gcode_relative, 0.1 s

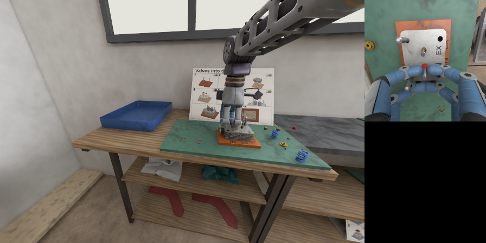R 755 113 60, 0 0 -100, -100 1 0, 7, tips 18 -12 130, 18 12 131, -18 5 129, -18 -5 129. Base. Camera 313 207 262, 90 17 -40, 18 -98 0

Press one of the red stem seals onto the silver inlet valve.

G91 G1 X-0.4 Y-0.1 Z-2.1 A0.0 B0.0 C0.0 S0.0
